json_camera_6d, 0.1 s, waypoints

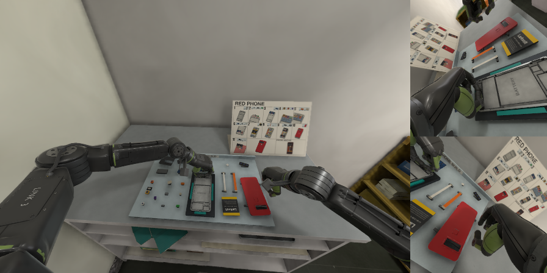R 242 204 536, 0 79 62, -7 -61 79, 5, tips 17 33 106, 18 61 108, 6 44 75, -10 40 66, -21 39 60. L -4 187 642, 1 78 62, -97 16 -18, 0, tips 18 -39 104, 20 -50 105, 7 -45 63, -10 -43 56, -22 -42 51. Base. Camera 559, 0 -80 -61
{"right": {"position": [0.242, 0.204, 0.536], "rotation": [-0.997, 0.041, -0.060, -0.073, -0.614, 0.786], "gripper": 0.005, "thumb": [0.017, 0.033, 0.106], "index": [0.018, 0.061, 0.108], "middle": [0.006, 0.044, 0.075], "ring": [-0.010, 0.040, 0.066], "little": [-0.021, 0.039, 0.060]}, "left": {"position": [-0.004, 0.187, 0.642], "rotation": [0.235, 0.602, -0.763, -0.972, 0.157, -0.176], "gripper": 0.000, "thumb": [0.018, -0.039, 0.104], "index": [0.020, -0.050, 0.105], "middle": [0.007, -0.045, 0.063], "ring": [-0.010, -0.043, 0.056], "little": [-0.022, -0.042, 0.051]}, "base": [0.000, 0.000, 0.000]}

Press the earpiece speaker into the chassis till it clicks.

{"right": {"position": [0.244, 0.203, 0.540], "rotation": [-0.997, 0.040, -0.061, -0.073, -0.611, 0.788], "gripper": 0.005, "thumb": [0.018, 0.033, 0.106], "index": [0.018, 0.062, 0.108], "middle": [0.006, 0.044, 0.074], "ring": [-0.010, 0.040, 0.066], "little": [-0.022, 0.039, 0.059]}, "left": {"position": [-0.006, 0.188, 0.640], "rotation": [0.246, 0.591, -0.768, -0.969, 0.146, -0.198], "gripper": 0.000, "thumb": [0.019, -0.052, 0.099], "index": [0.021, -0.040, 0.101], "middle": [0.007, -0.045, 0.064], "ring": [-0.010, -0.042, 0.057], "little": [-0.022, -0.042, 0.052]}, "base": [0.000, 0.000, 0.000]}
